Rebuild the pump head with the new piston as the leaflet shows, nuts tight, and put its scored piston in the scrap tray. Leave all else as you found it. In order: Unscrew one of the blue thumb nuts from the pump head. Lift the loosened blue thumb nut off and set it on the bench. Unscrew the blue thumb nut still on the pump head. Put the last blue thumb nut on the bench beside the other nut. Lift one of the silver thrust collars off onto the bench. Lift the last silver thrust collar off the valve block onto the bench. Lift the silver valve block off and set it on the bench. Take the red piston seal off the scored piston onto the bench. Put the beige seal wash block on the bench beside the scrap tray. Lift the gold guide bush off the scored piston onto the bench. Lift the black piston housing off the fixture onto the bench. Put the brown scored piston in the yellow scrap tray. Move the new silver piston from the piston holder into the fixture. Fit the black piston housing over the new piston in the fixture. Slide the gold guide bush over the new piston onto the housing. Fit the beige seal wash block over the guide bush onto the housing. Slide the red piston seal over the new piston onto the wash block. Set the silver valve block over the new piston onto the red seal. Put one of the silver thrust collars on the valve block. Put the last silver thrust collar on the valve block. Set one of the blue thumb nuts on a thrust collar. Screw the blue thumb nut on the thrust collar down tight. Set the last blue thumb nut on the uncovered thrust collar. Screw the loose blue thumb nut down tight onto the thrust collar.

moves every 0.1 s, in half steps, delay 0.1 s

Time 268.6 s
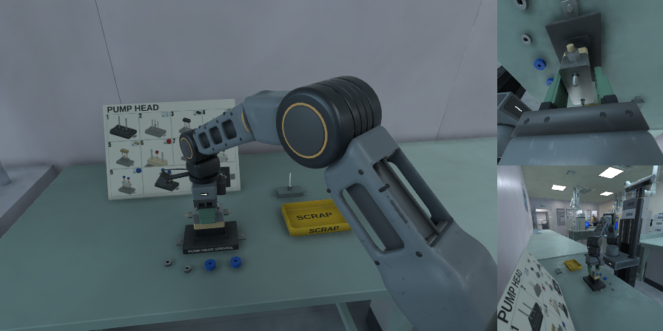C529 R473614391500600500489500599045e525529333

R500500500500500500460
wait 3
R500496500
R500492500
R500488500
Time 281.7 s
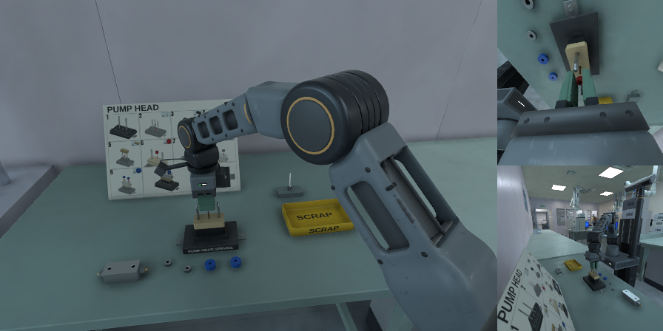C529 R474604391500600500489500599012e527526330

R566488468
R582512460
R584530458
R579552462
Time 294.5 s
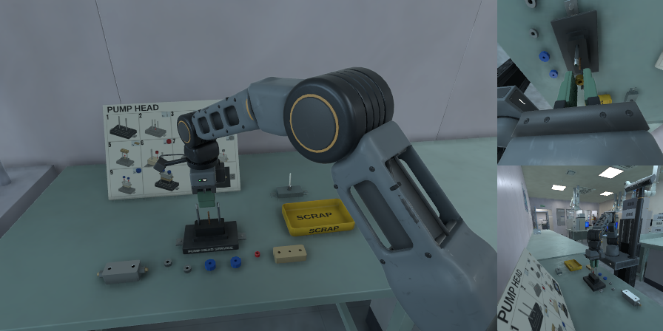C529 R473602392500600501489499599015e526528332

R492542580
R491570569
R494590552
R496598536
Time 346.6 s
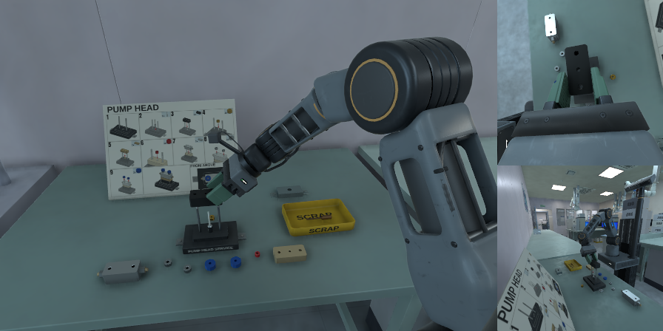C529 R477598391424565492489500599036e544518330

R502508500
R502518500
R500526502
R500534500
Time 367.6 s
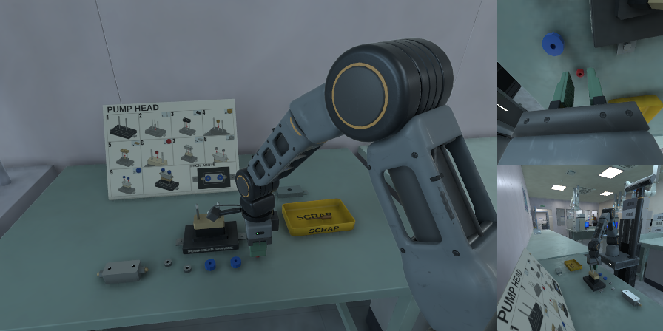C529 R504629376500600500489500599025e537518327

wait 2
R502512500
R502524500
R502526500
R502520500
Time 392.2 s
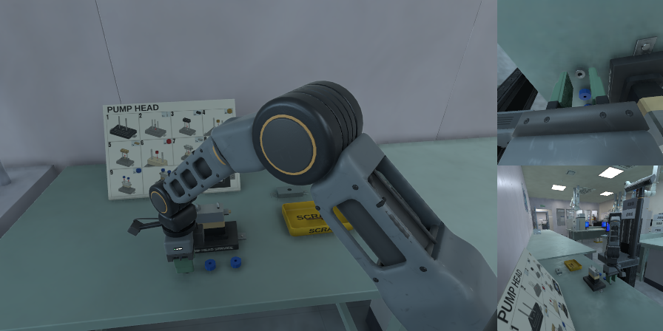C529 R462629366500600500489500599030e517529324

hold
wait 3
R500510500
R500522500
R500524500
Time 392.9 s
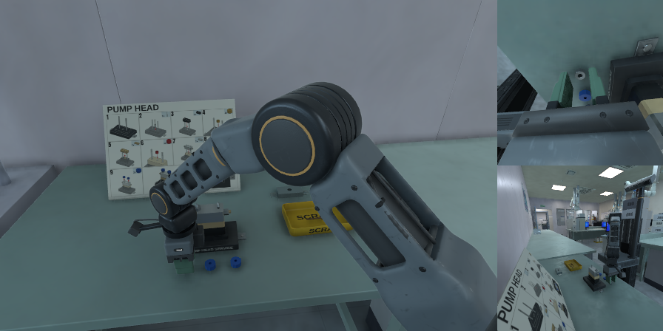C529 R462631366500600500489500599030e516530325

R502518500
R502510500
hold
hold
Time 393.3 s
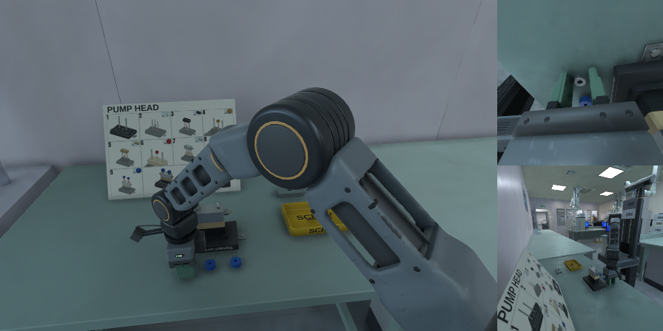C529 R462634366500600500489500599030e516531325

R500500500500500500470
hold
hold
hold
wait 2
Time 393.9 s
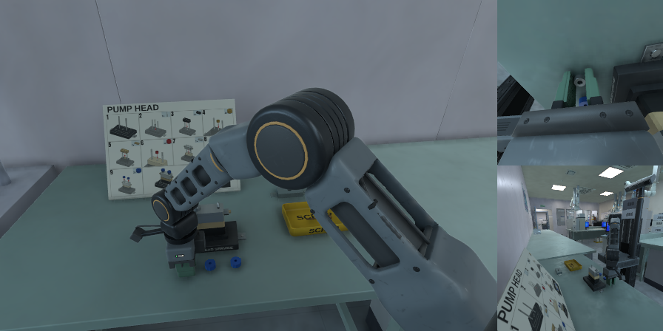C529 R462634366500600500489500599017e516531325

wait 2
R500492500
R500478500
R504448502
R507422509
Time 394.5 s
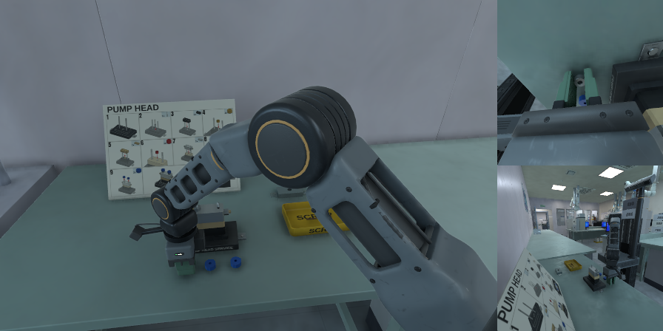C529 R462631366500600500489500599017e517528324

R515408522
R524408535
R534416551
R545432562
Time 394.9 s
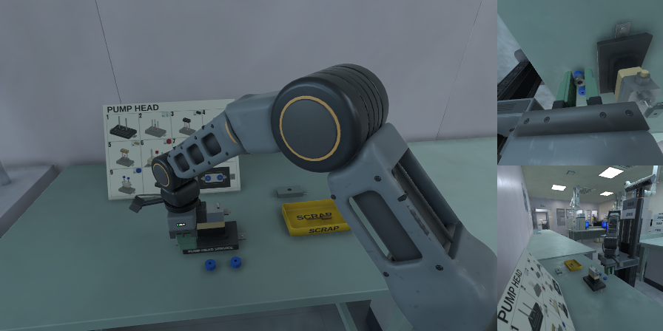C529 R466611372500600500489500599018e525522323

R551450575
R553468579
R542488564
R531502544
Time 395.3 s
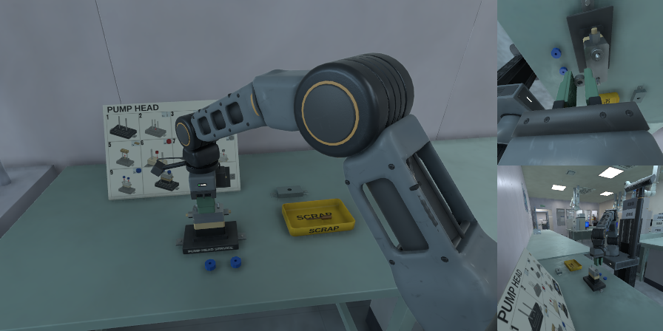C529 R477602387500600500489500599017e530522328

R515506522
hold
R500500500
hold
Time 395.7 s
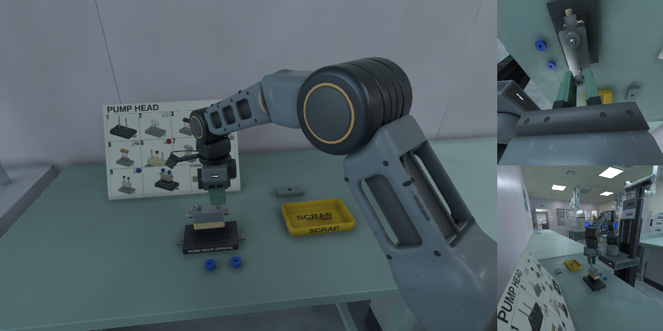C529 R480602392500600500489500599017e530523329

R500502500
R500508500
R500514500
R500518500
R500520500
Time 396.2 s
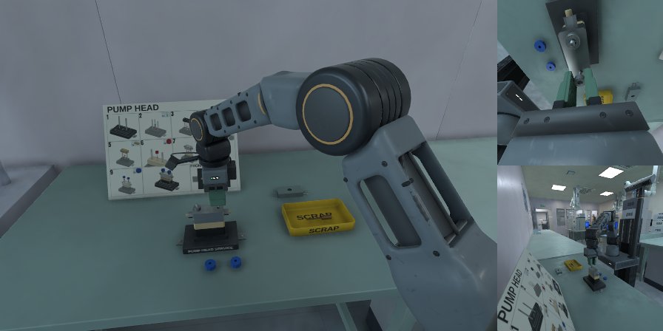C529 R480604392500600500489500599017e530524330

R500520500
R500518500
hold
hold
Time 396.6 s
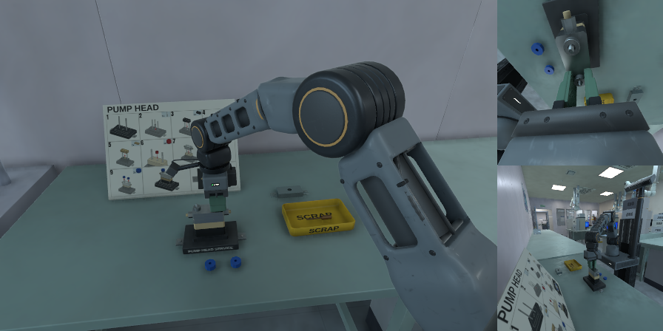C529 R480608392500600500489500599017e529525331

R500502500500500500510
R500502500500500500507
hold
hold
hold
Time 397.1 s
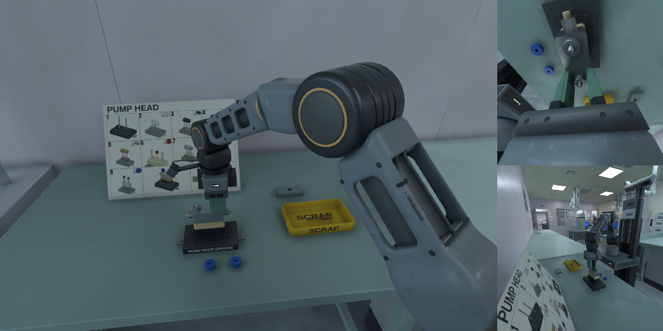C529 R480608392500600500489500599024e529525331

hold
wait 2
R500478500
R503458494500500500513
R514460471
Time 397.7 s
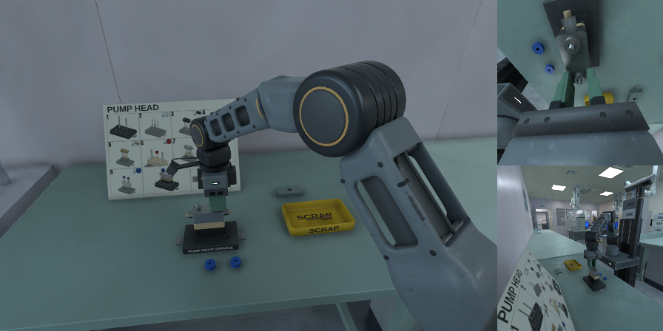C529 R480604391500600500489500599024e530523329

R525482447
R533508432
R535532430
R530554437
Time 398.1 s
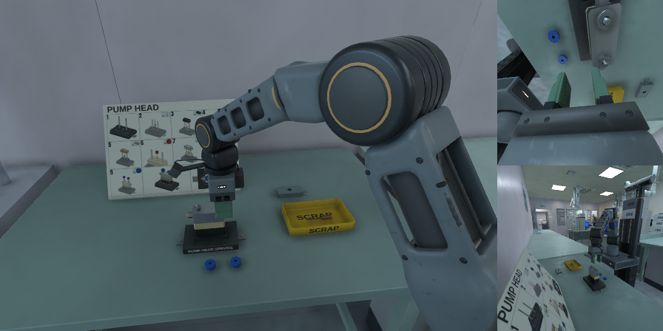C529 R486605378500600500489500599037e536516321

R523568448
R517578464
R511578477
R505562489
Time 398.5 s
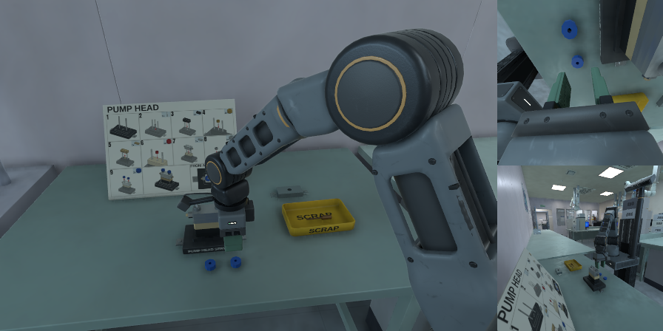C529 R490621369500600500489500599037e534516321

R502544496
R502522498
hold
hold
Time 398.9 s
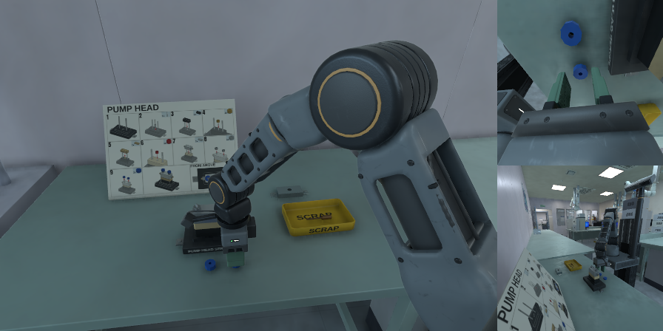C529 R491627369500600500489500599037e532518323

hold
hold
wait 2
R500514502
R500530502
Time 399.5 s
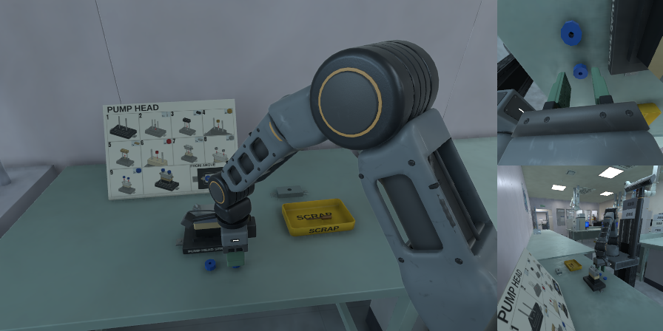C529 R491628369500600500489500599037e532519323

R500532502
R500524500
R500514500
hold
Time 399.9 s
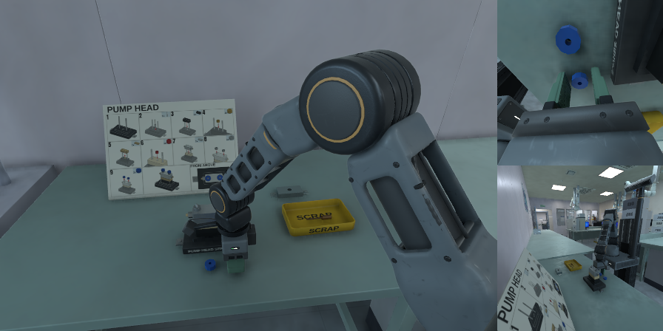C529 R491633369500600500489500599037e530521326

hold
R500498500500500500463
hold
hold
hold
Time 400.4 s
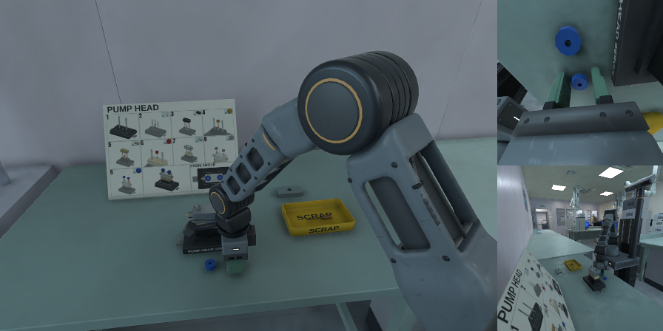C529 R491633369500600500489500599028e530521326

hold
hold
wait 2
R500466500
R500436500500494500500
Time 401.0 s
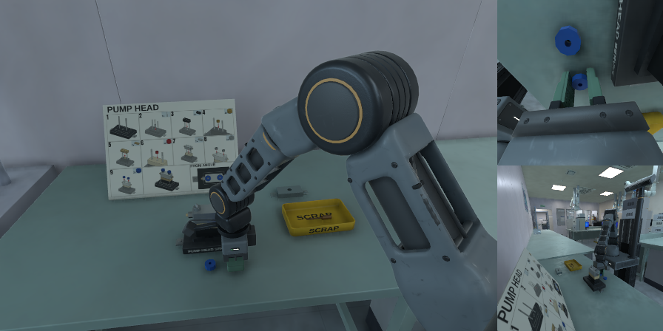C529 R491632369500600500489500599024e531520325

R500436500500456500500
R500456500500416500500
R496464503500398500500
R495464505500394500500
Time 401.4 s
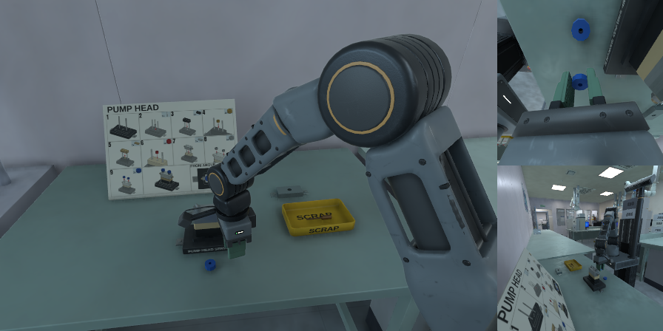C529 R490620369500600500450500586024e535516320

R493466507500394500500
R489468509502394500500
R487468510502394498500
R484470514500394498500
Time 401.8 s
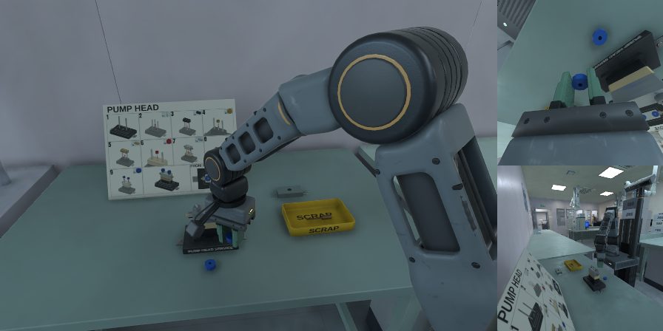C529 R488613371500600500403500525024e536515319

R484472516500394500500
R482474518500394500500
R480476518500394500500
R477480519500394498500
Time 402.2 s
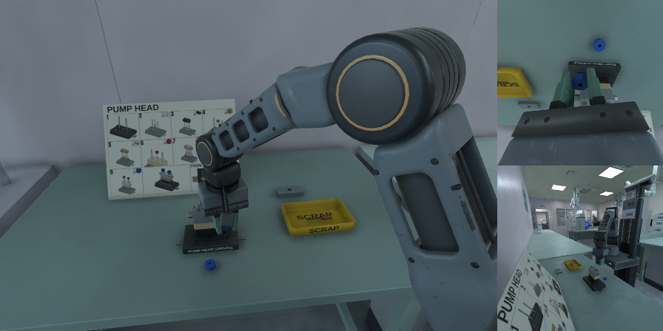C529 R485607374500600500415500448024e535516320

R477482521502394500500
R475484523502394500500
R475486523500394500500
R475488523500394500500
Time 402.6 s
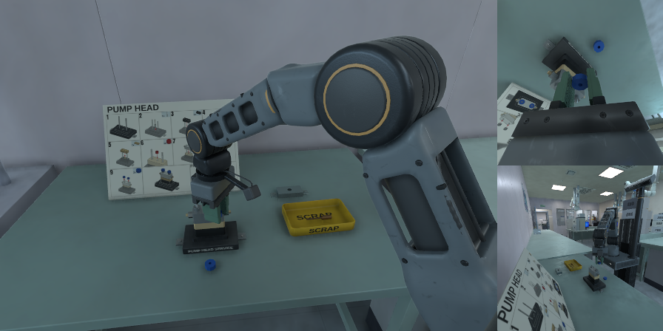C529 R479603379500600500477500403024e532518323

R475490523500394500500
R475492523502394500500
R473494525502394500500
R473496523502394500500
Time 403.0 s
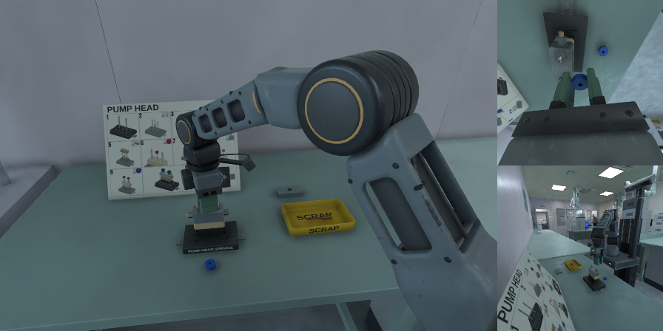C529 R474601384500600500553500415024e528522326

R477498521500394500500
R479500520500394500500
R484502516502394500500
R486504512502394500500
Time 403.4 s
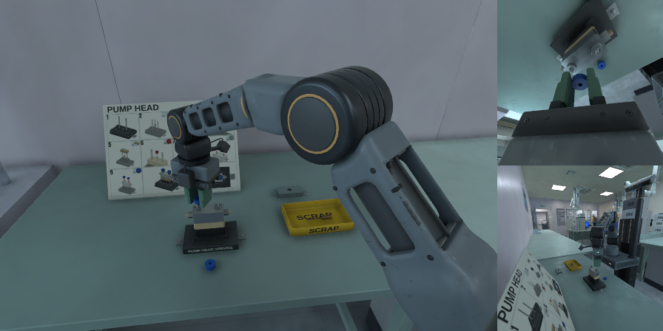C529 R469601389500600500598500479024e525527330

R491504507500394500500
R495504505500400500500
R498502502502436500500
hold
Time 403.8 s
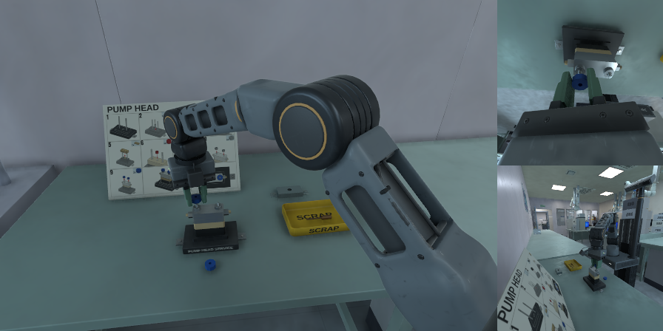C529 R467601390500600500586500550024e523528331

R500500500
hold
hold
R500506500
R500510500
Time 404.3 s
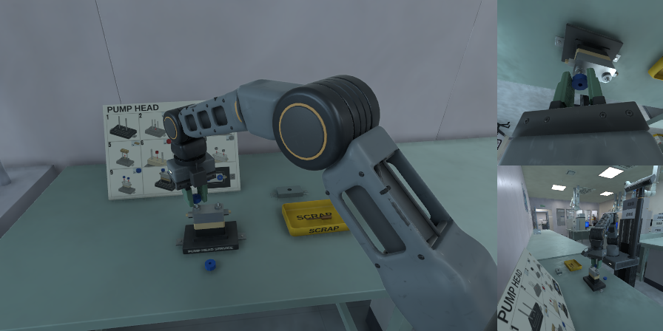C529 R467602390500600501584500554024e523529331

R500512500
R500512500498506500500
R500508500498546500500
R500502500500588500500
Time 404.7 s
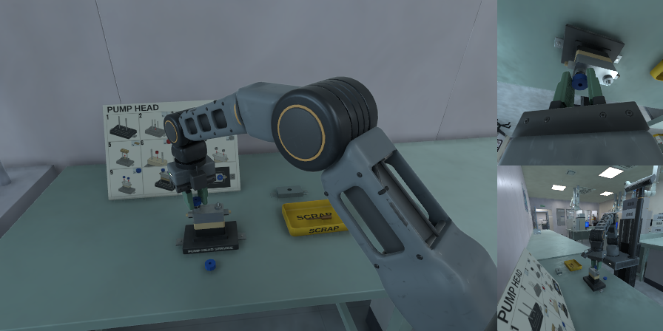C529 R467604390500600500588500548024e523529331

R500502500500608500500
R500502500500610502500
R500502500500612502500
R500502500500612502500
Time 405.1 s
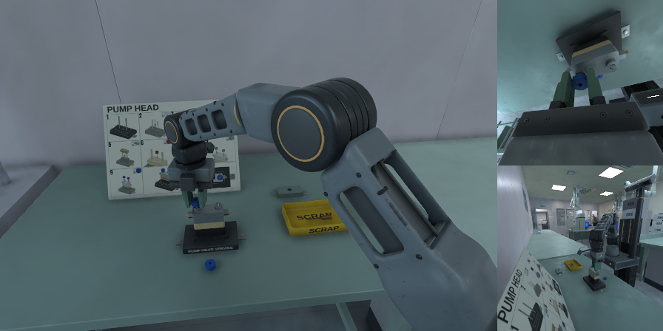C529 R467604390500600500596500472024e523529331

R500502500500612502500
R498502500500612502500
R498502500500612502500
R498502502500612502500
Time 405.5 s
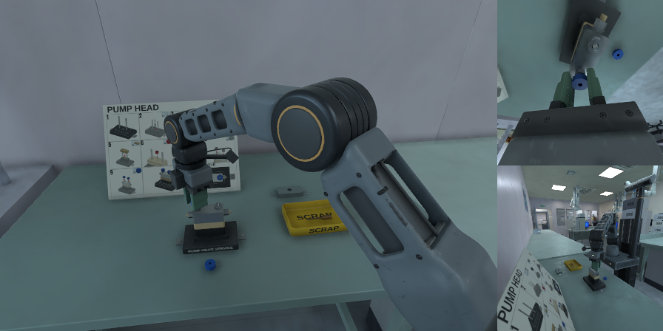C529 R467604390501600500543500410024e523529331

R498502502500612502500
R498502502500614502500
R498502502500612502500
R498502502500612502500
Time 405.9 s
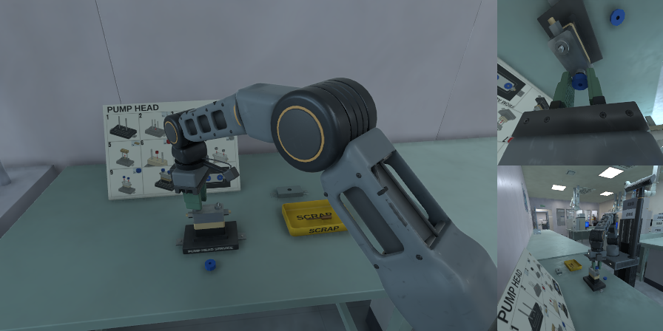C529 R467604390501600500461500408024e523529331

R498502502500612502500
R498502502500612502500
R498502502502612502500
R500502504502612502500
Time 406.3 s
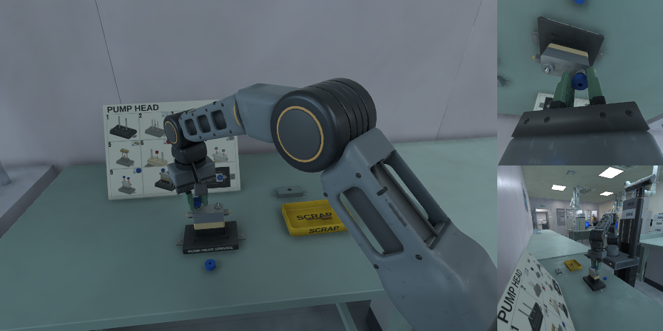C529 R467604390501600500406501467024e523529331

R500502504500612502500
R500502504500612502500
R500502502502612502500
R500502502500612502500
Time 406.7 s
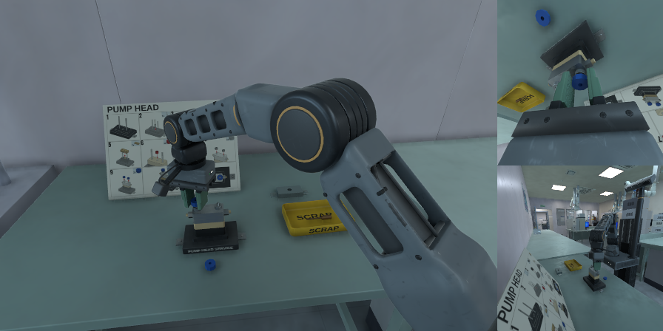C529 R467604390501600500412501548024e523529331

R500500502500612502500
R500500502500612500500
R500500502500612500500
R502500502502612502500
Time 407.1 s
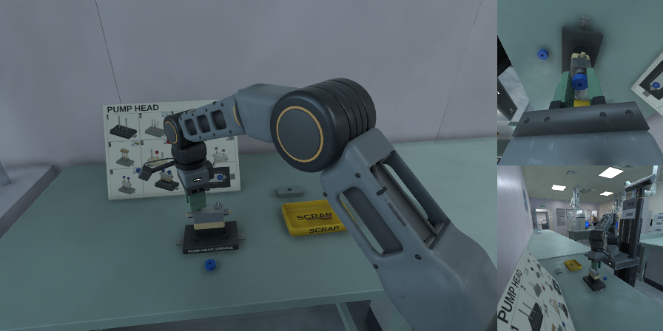C529 R467604390501600500476501597024e523530331

R502500502500614500500
R502500502500604500500
R502500502500566500500
R502500500500524500500
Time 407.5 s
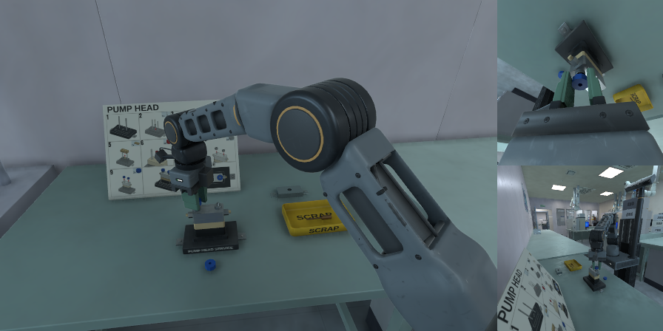C529 R467604390500600500551500586024e523529331

hold
hold
R500500500500498500510
R500500500500498500506
hold
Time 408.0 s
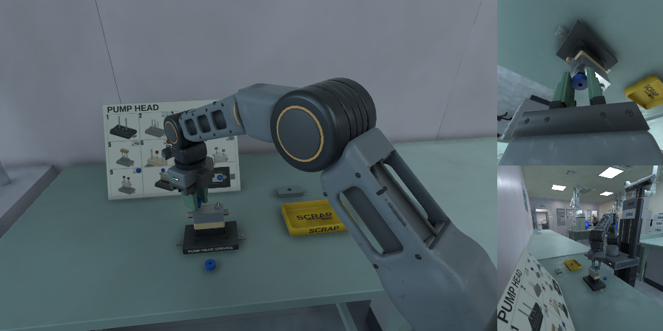C529 R467604390500600500555500583024e523529331

hold
hold
hold
R500500500500476500500
